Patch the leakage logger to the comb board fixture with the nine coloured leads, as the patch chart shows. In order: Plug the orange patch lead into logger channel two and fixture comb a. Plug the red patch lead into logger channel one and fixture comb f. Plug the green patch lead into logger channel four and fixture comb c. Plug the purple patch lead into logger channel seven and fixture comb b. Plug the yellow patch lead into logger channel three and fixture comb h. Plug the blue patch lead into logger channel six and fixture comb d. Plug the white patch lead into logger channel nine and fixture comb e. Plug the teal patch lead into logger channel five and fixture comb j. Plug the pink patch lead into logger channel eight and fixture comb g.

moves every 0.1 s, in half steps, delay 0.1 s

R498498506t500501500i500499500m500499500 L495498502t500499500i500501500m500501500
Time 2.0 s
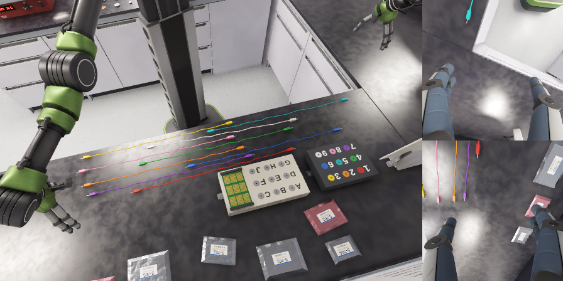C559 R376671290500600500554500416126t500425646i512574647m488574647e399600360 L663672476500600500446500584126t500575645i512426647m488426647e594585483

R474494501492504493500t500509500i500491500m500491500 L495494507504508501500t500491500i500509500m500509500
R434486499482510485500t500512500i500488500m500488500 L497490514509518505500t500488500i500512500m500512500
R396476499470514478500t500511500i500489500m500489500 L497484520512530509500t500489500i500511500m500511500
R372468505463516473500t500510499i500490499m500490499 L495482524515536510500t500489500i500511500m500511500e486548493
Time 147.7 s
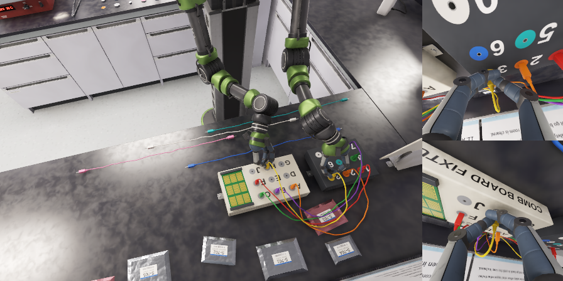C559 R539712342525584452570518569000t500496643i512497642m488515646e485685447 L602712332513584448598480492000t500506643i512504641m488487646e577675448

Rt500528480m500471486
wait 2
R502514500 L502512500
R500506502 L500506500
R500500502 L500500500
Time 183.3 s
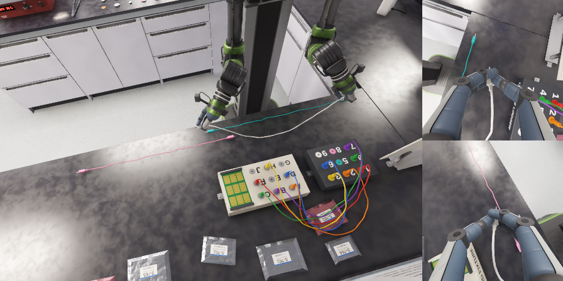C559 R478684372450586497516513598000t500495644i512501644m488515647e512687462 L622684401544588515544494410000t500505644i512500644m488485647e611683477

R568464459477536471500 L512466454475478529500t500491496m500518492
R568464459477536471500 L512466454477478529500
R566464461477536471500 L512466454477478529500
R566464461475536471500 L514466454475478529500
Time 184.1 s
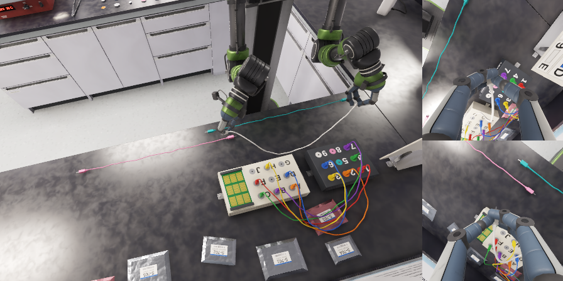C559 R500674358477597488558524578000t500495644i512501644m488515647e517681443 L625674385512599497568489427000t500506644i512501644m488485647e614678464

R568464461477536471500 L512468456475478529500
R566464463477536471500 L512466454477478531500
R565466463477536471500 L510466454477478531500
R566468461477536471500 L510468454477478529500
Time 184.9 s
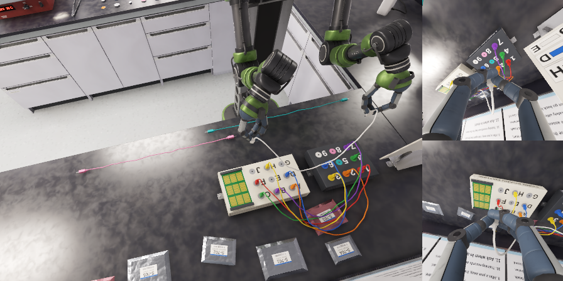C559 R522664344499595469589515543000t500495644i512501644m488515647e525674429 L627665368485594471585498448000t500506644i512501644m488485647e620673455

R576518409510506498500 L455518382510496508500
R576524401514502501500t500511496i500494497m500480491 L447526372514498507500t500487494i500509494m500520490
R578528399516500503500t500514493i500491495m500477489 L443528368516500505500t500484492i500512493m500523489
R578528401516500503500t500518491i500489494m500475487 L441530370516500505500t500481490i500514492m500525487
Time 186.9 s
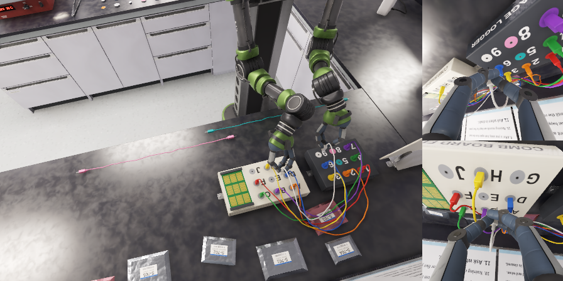C559 R550702333506585447593514534000t500494645i512499643m488514646e529680444 L598702357486584447587485453000t500505644i512503643m488486646e612682475

Lm500517492
R500498502 Lt500489495
hold
hold
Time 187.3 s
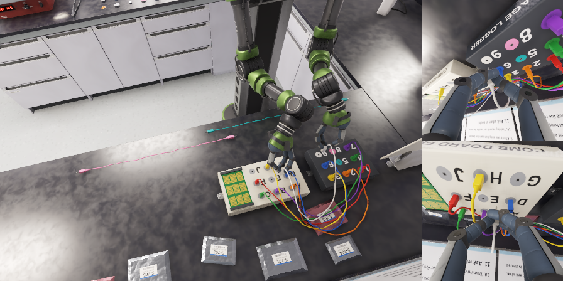C559 R550703333506584447593515534000t500495644i512500643m488516647e528681445 L598703357486584447587485453000t500507645i512502644m488486646e612683475

hold
R498506502498500502500
R494514500
R482520497498500504500
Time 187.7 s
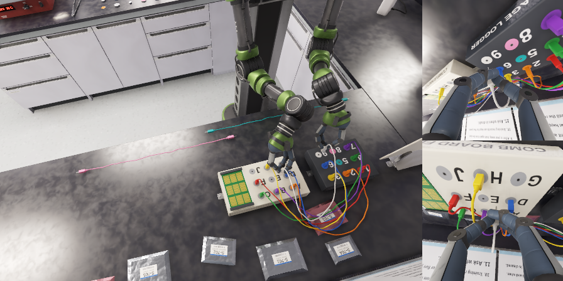C559 R550703332506584447593515534000t500495644i512500643m488516647e528681445 L599703357486584448587485453000t500507645i512502644m488486646e612683475

R470518495498500504500
R462512493
R460504492
R472498495
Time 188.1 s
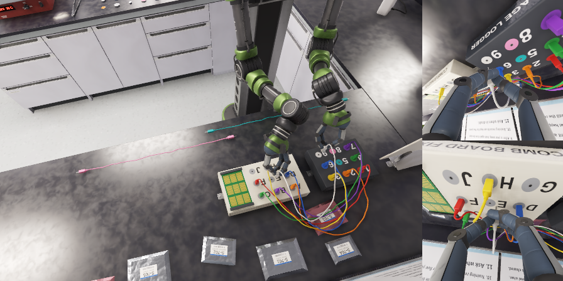C559 R546706331504584446592517534000t500496643i512500643m488516647e527681446 L598703357486584448587485453000t500507645i512502644m488486646e612683475

R484494499
R494494502
hold
hold
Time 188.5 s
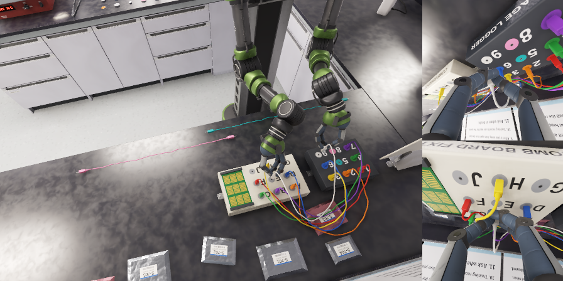C559 R543706330504584446592517534000t500496643i512500643m488516647e526681446 L598703357486584448587485453000t500507645i512502644m488486646e612683475

hold
R500500502500500498500 L498502502500500496500
R500500502498500494500 L496508502500500492500
R498502502498500490500 L492514502500500488500
R498504502499500486500 L492518504501500486500
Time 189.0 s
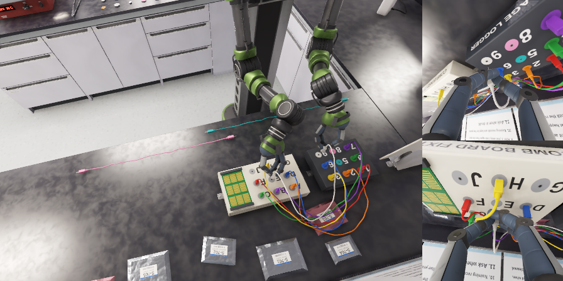C559 R543706330506584446593516534000t500496643i512500643m488516647e526681446 L598704357488584448587483453000t500507645i512502644m488486646e611683475

R498506502498500488500 L492520504501500486500
R498510502498500490500 L494520502500500490500
R500512500 L498518502500500494500
R500514500 L500516502
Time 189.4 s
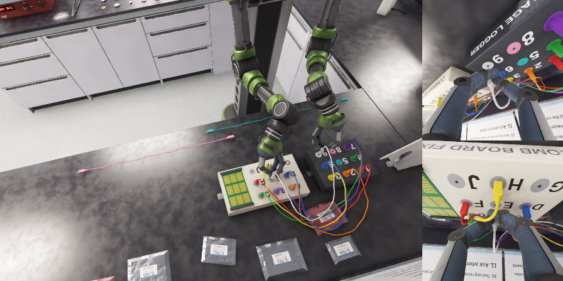C559 R542708330511583445594510534000t500496643i512500643m488516647e524682447 L597708357494585448585478453000t500507645i512502644m488486646e610682475

R500512500 L500512502
R500508502 L500510502
hold
Rt500514493i500494497m500482493
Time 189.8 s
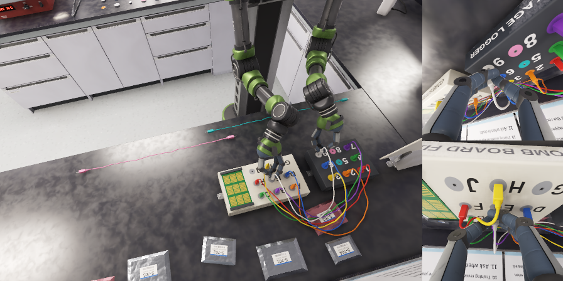C559 R542709330512583445594509534000t500496643i512500643m488516647e524682447 L597710357494585448585477453000t500507645i512502644m488486646e610682475

Rt500517491i500492496m500480492 Lt500485493i500508496m500519492
Rt500520488i500489494m500477490 Lt500482490i500510494m500521490
Rt500523486i500487492m500474488 Lt500479488i500513492m500524488
Rt500525483i500485490m500472486 Lt500476486i500515491m500526487
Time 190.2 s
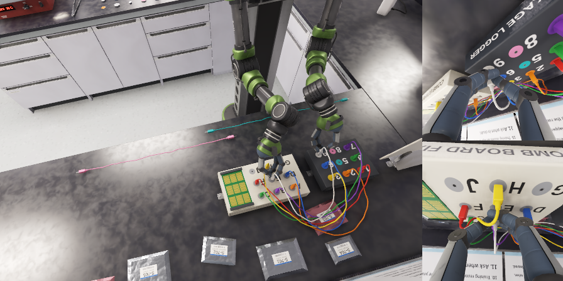C559 R542709330512583445594509534000t500496643i512499643m488516647e524682447 L597710357494585448585477453000t500506644i512503644m488486646e610682475

R500504502t500527481i500483490m500469485 L500502502t500473482i500518488m500530484
R500506502 L500506500t500473483
R500510500500500498500t500524484i500486492m500472486 L502510500500500502500i500516489
R500516500500500496500t500526481i500485490m500469484 L502516500500500504500t500474484
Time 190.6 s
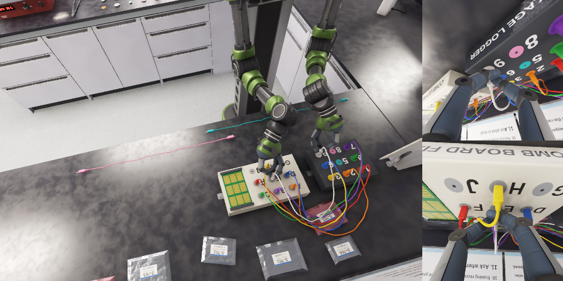C559 R542710330512583445594509534000t500497642i512498642m488516648e524682447 L597710357494585448585477453000t500505644i512505643m488486646e610682475

R500520498498500494500 L502520500500500506500
R498524500498500494500 L502524498500500506500
R498526498t500526482 L502524498500500506500
R500524498500500496500 L502524498
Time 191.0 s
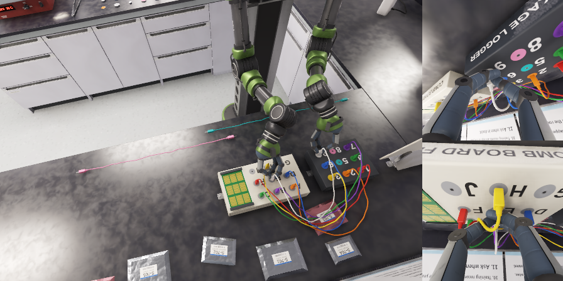C559 R542712330514581444594507534000t500498642i512498642m488516648e524682448 L597712356492585448586479453000t500505644i512505643m488486646e611683475

R500520498 L500522498
hold
R500520498 L500520498502500500500t500472480m500527487
hold
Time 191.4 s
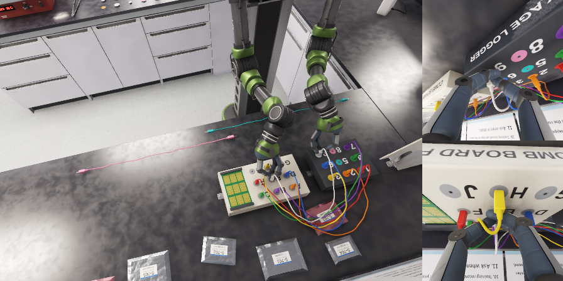C559 R542712330515581443594506534000t500498642i512498642m488517647e523682448 L597712356491584447586480453000t500505643i512505643m488486646e611683476

hold
hold
R500512498 L500514500
R500506500 L500506500
R500500500 L500500500
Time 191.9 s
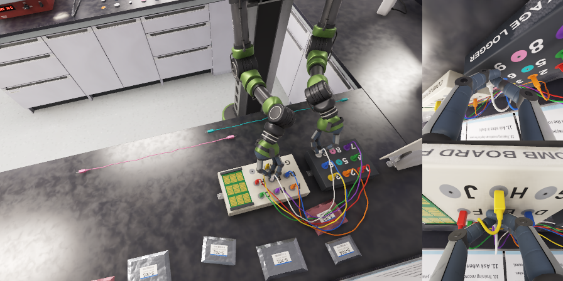C559 R542712330515581443594506534000t500498642i512498642m488517647e523683448 L597712356490584446586480453000t500504642i512505642m488485646e611683476

R500494502 L500496500
L500494502
R500494502
L500496502
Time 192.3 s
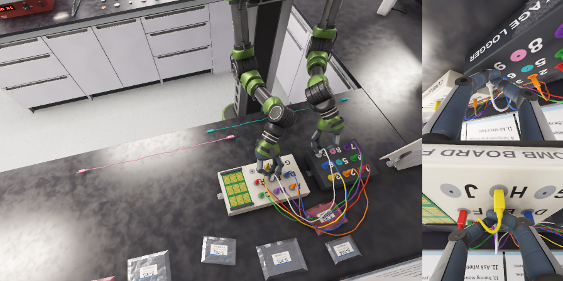C559 R542712330515582444594506534000t500498642i512498642m488517648e523683448 L597712356490585448586481453000t500504642i512505642m488485646e611683476

Lt500477486i500512492m500525489
Lt500482490i500508495m500520492
Lt500488494i500504498m500516494
Lt500489495i500503498m500515495
Rt500525483i500485491m500469485 Lt500490495i500504498m500512496
R500498502t500516489i500493495m500476489 Lt500496498i500502499m500504499
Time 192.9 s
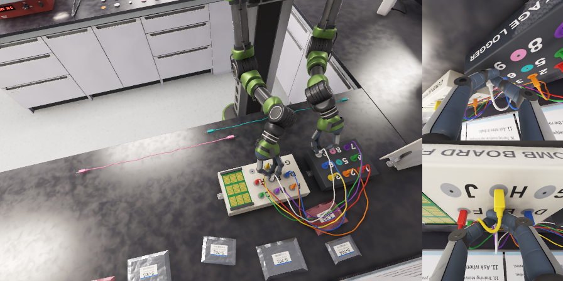C559 R542712330515582444594506534000t500498642i512498642m488517648e523683448 L597712356490585448586481453000t500505643i512502644m488485647e611683476

Rt500498499i500508502m500490496 L500500502t500500499i500501500m500499500
R500500502t500485503i500519504m500500499 Lt500502500i500499500m500498500
Rt500483504i500518504m500502499 Lt500503500i500497500m500497500
Rt500483504m500502499 Lt500504500i500496500m500496500
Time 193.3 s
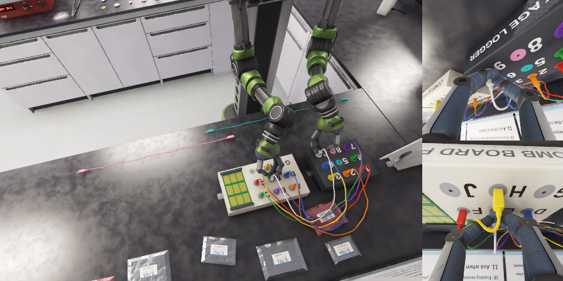C559 R542712330515581444594506534010t500487644i512511645m488518647e523683448 L597712356490585447586481453000t500507643i512502644m488482647e611683476

R498500502t500487502m500501499 Lt500509501i500484502m500493499
R502492502502500506500t500491501 L498492502500500504500t500510502i500483503m500496500
R506484504504500512500 L498484502502500506500t500508502i500485503m500499500
R510480504505500516500t500498500 L498478502502500508500t500505501m500504500
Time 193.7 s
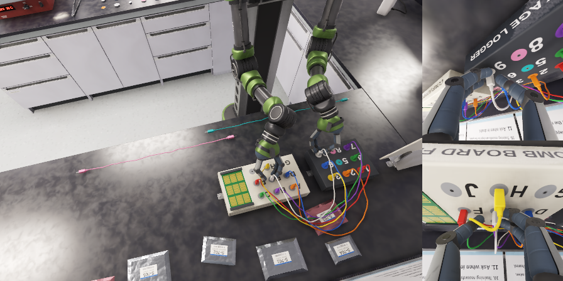C559 R542711330513582444594508534026t500475646i512517646m488519647e524682447 L597711356489585448586482453018t500516645i512487646m488477647e611683476

R510480504505500516500t500501500m500499500 L498478504502500508500i500496501m500505500
R508484502504500512500t500504500 L498484504
R504490502502500508500t500505499
Rt500505499 Li500499500
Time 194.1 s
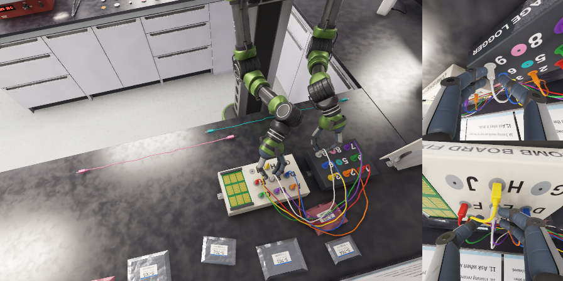C559 R543709330507584446593514534024t500477646i512517646m488518646e525682446 L597709356486584448587485453020t500519645i512483647m488482647e611683475

L500498502
Rt500502500 L500498502
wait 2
R500492504 L500492504
R500482506 L500484506
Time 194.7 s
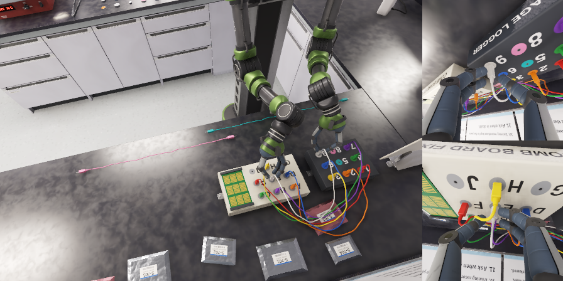C559 R543708330506584446593515534020t500481645i512517646m488518646e526681445 L597708356486584448587485453020t500519645i512482647m488482647e611683475

R497464514 L497464514
R495446524 L495446524
R490424542 L490424542
R488412558 L488412558
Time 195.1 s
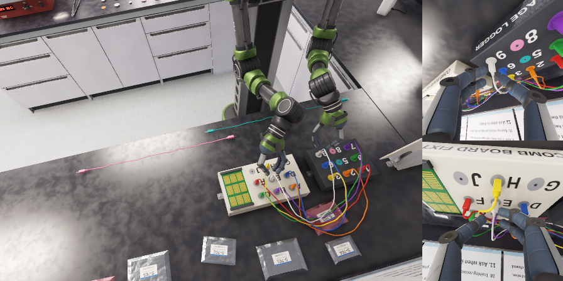C559 R543703332506584446593515534020t500481645i512517646m488518646e526682446 L596703358486584448587485453020t500519645i512482647m488482647e611683475

R481412569504496504500 L489412572504502498500
R477424573506492508500 L493424576506504494500
R473450567511486516500 L505450572512510488500
R470474557515480523500 L516474563519514483500
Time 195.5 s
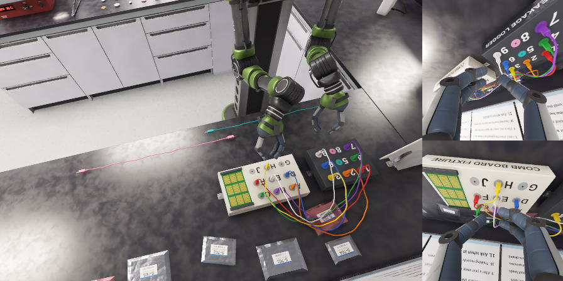C559 R539690343506585448592516537020t500481645i512517646m488518646e524683450 L594690369487586450586485452020t500519645i512482647m488482647e611684478

R468496547521476529500 L526494553523516477500
R466508539523472531500 L532508545525518473500
R465512537525470533500 L536514543527518471500
R465516535525470533500 L536516543527520471500
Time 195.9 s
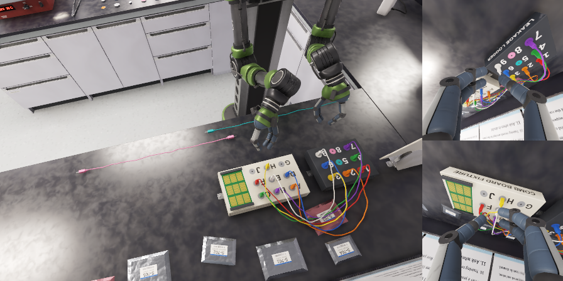C559 R533689351497591459581526553020t500481645i512517646m488518646e522685454 L599689379496593463578480441020t500519645i512482647m488482647e611684480

R465516537525470535500 L536518543527518473500
R465516535523470535500 L536518543527520473500
R467518535523470535500 L536518543527518473500
R467518535525470533500 L536518543527520471500
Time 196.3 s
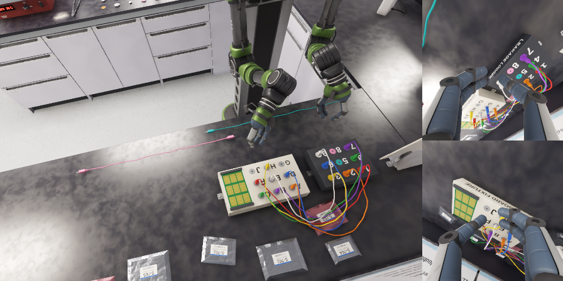C559 R528692356487594469567532567020t500481645i512517646m488518646e521685456 L604692385505597476569479431020t500519645i512482647m488482647e612685481

R467518535525470533500 L536518543527520471500
R467518535525470533500 L536518543527520471500
R467520537525470535500 L536518543527518471500
R467518537523468535500 L536518543527518471500
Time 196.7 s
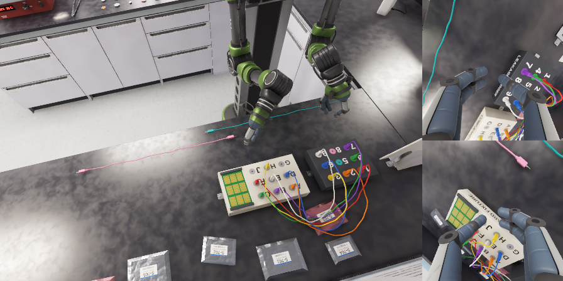C559 R521695362472594479546532583020t500481645i512517646m488518646e519686461 L611695393521597492557481420020t500519645i512482647m488482647e613685484

R467518537523468535500 L536518543527518471500
R467518537523470533500 L536520543527520473500
R465518537525470533500 L536520543527520473500
R465518535525470533500 L534520543527520473500
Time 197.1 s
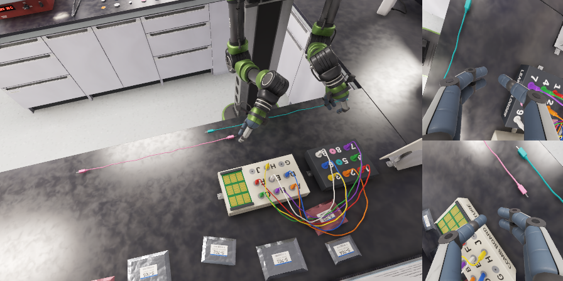C559 R516698367459590484527528592020t500481645i512517646m488518646e518687466 L616698399533594502546485413020t500519645i512482647m488482647e613686486

R467520537525470535500 L534520543527518471500
R467520537523470535500 L534520545527518471500
R467520537523470535500 L536520543527518471500
R467520537525470533500 L536520543527520471500
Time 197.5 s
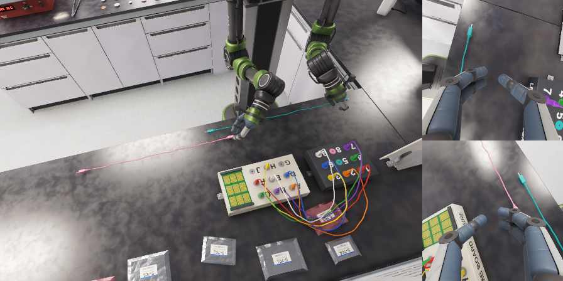C559 R509702373443581488504518598020t500481645i512517646m488518646e515688474 L623702407550586513534494406020t500519645i512482647m488482647e615687492

R467520537525470533500 L536520545527520471500
R467520537525470533500 L536520545527520471500
R465520537523468533500 L536520545527520473500
R464520539523468535500 L536520545527518473500
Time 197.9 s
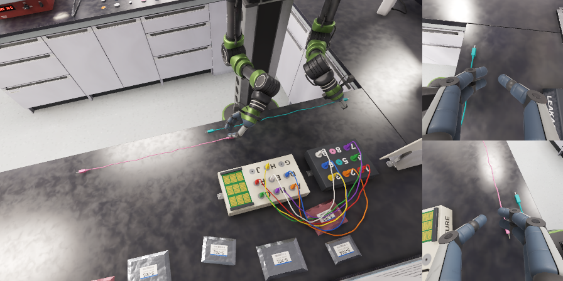C559 R504705378431571487485503599020t500481645i512517646m488518646e512688482 L629705414565574519523504403020t500519645i512482647m488482647e617688498

R464520539525470535500 L536522545527518473500
R464520539525470533500 L536522545527518471500
R462524541523472531500 L540526550525518473500
R456530546519476527500 L544532556521516477500
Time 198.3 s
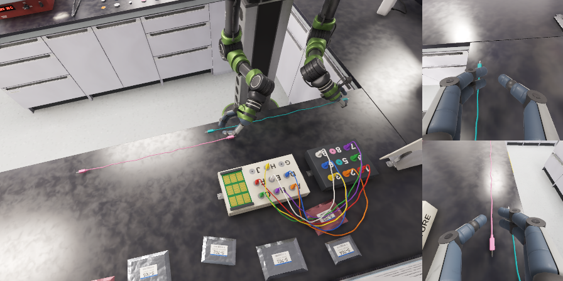C559 R498707383422560484471488595020t500481645i512517646m488518646e509688488 L634708420576562522516515402020t500519645i512482647m488482647e619688504

R450538552513482521500 L552540562517512485500
R448544554510488512500 L554542564510508490500
R456538546 L548538556
R467530535 L536530543
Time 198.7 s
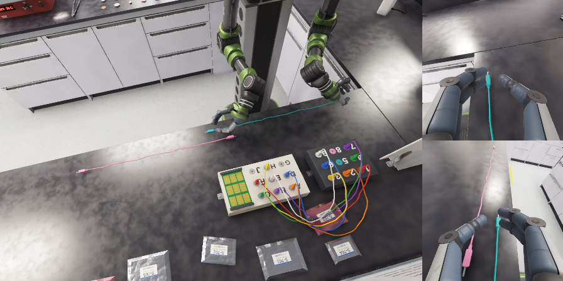C559 R490713391417553480464477590020t500481645i512517646m488518646e507686500 L642713430582553522511523403020t500519645i512482647m488482647e623688514

R479518519 L521518527
hold
R496504504
L502500502
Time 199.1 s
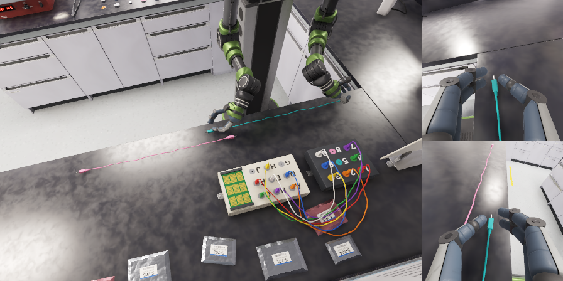C559 R487717394417552480463476590020t500481645i512517646m488518646e507684505 L646717434582553521510523403020t500519645i512482647m488482647e625687521

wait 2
L500500502
hold
R498506500 L498508502
R496520500500502502500 L498522502500500498500
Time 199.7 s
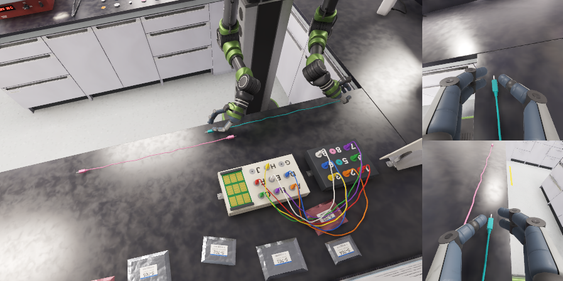C559 R487717394417552480463476590020t500481645i512517646m488518646e507684505 L646717434582553522511523403020t500519645i512482647m488482647e625687521

R494536498 L498536500
R494546498498502500500 L500546500
R496544498498502500500 L500544500500502500500
R498534500 L500536502
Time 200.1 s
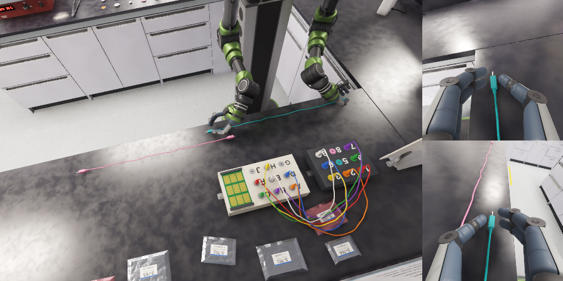C559 R486722394417552481464476590020t500481645i512517646m488518646e507684505 L646722434583552522511523403020t500519645i512482647m488482647e625687521

R500522502 L500524502
R500512502
hold
hold
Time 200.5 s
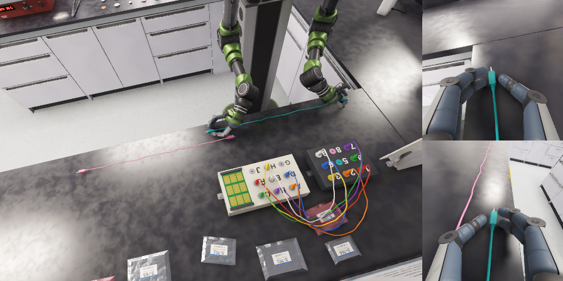C559 R486726394417552481465477591020t500481645i512517646m488518646e507684504 L646726434583552521510523403020t500519645i512482647m488482647e625687521

hold
Rt500505500i500496500m500495500 L500504502t500496500i500505500m500505500
R500504502
Rt500505500i500495500 L500506502t500496500i500505500
Rt500505500i500495500m500494500 Lt500496501i500505500m500506500
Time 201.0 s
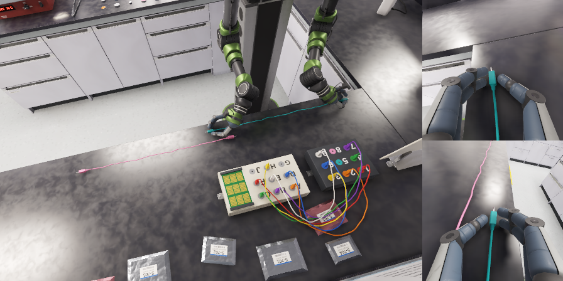C559 R486726394416551481465477591014t500485645i512515646m488517647e507684504 L646726434583552521510523403015t500516645i512486647m488483647e625687521

Rt500505500i500495500 L500506500t500496500i500505500m500506499
Rt500505500i500495500m500494499 Lt500495500i500505500m500507499
Rt500505500i500495500m500493499 Lt500494500i500506500m500507499
Rt500505500i500495500m500492499 Lt500495500i500506500
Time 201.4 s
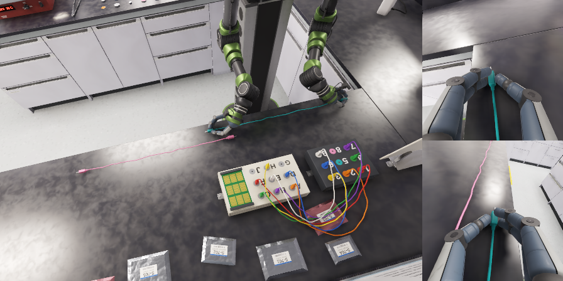C559 R486726394416551481465477591006t500490646i512509647m488517648e507684504 L646726434583552521510524403007t500511645i512491647m488483648e625687521

Ri500495500 Lt500495500i500504500m500508499
Rt500507497i500495498m500491497 Lt500499500i500501500m500504499
R498502498t500518489i500487493m500481492 L502502500t500487493i500510495m500514494
R498494498t500528480i500479487m500472485 L502494500t500476484i500519489m500524489
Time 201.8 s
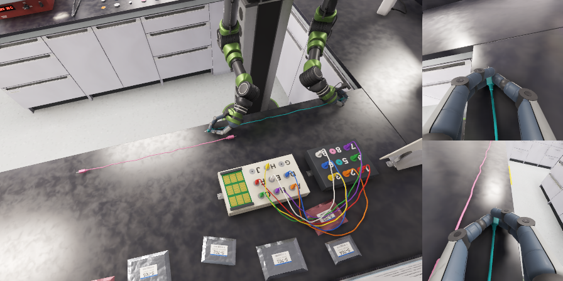C559 R486726394416551481465477591000t500494645i512504646m488516648e507684504 L646726434583552521510524403001t500508646i512495647m488484648e625687521

R500472496498504494500t500528479i500479486m500469483 L500474498496496504500t500469478i500525485m500531484
R502440494494510488500t500526482i500480488m500468483 L498442492490490508500t500473481i500522486m500531484
R508408492491516480500t500520488i500486492m500471486 L496410488481482513500t500479487i500516490m500528486
R510386490487522473500t500515492i500490495m500475489 L497386486475476519500t500485492i500511494m500524490
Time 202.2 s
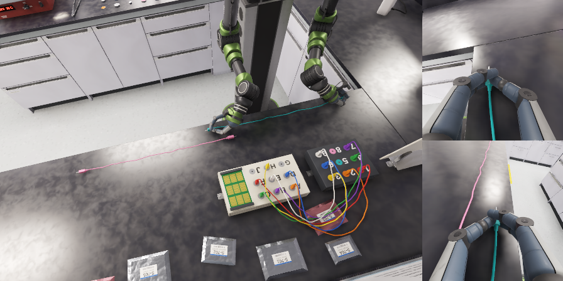C559 R486722393417553482466478591000t500498642i512500643m488516648e507685504 L646723434582553522511522403000t500503643i512501644m488484647e625687521

R513374486485526467500t500510496i500495498m500480492 L497374484473474523500t500490495i500506496m500519492
R513368484485528465500t500509496i500495498m500481492 L497370482471472525500t500491496i500506497m500518493
R513382486487526469500 L497382482475474521500
R510404490489522476500 L496404488479478517500
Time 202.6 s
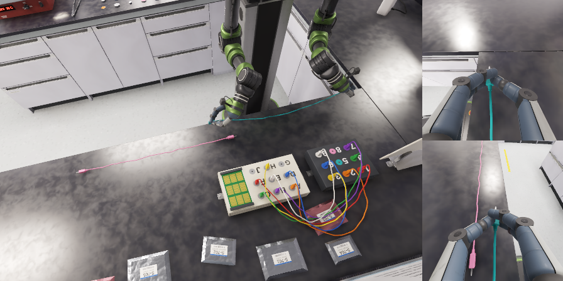C559 R488704391425565488476490596000t500496644i512501644m488516648e509686497 L645704431572566524522510403000t500504643i512500644m488484647e622688515

R506436494493514484500 L496436492488486512500
R504464500 L498464498492492506500
R502484502498504496500
hold
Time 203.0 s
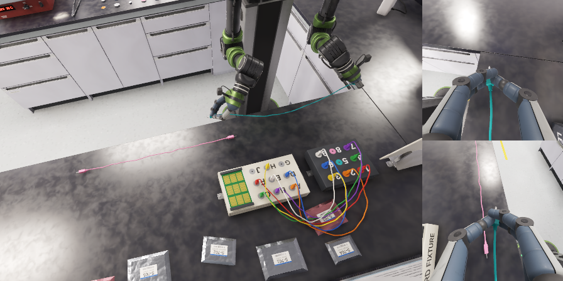C559 R490691390432573491484497599000t500496644i512501644m488516648e511688489 L644692429564573523531503405000t500505644i512500645m488484647e620688508

hold
hold
hold
hold
